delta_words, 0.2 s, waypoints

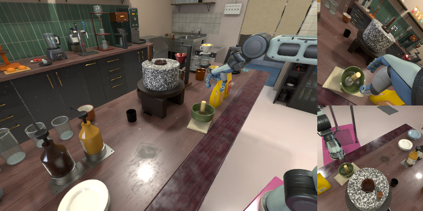R 252 289 596, -1 100 0, -72 0 70, 44, tips 12 11 105, 20 67 105, 5 68 105, -8 34 55, -18 33 48. Camera 1406, -1 54 84, 100 1 0

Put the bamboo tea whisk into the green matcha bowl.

R right 2 up 3 near 2 cw 1 close 1t500500500i500501500m500500500r500500500l500500500
